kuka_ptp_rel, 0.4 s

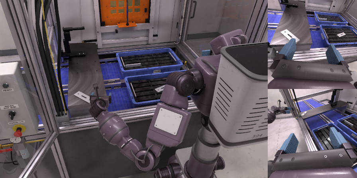R joints 12 -5 8 140 67 -95 147, 413 -95 1253, 35 92 -17, 94 -35 5, 94. L joints -28 27 46 116 95 -55 127, 326 584 1120, 95 -19 -26, -20 -98 -3, 90. Torso joints 371. Camera -674 629 1922, 77 -19 -60, -22 -97 1

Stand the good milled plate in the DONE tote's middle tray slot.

R: PTP_REL {A1 -0.11, A2 -0.01, A3 0.01, A4 -0.01, A5 0.03, A6 0.03, A7 -0.11}
L: PTP_REL {A1 9.81, A2 4.16, A3 -7.33, A4 -8.81, A5 -25.60, A6 3.72, A7 21.32}
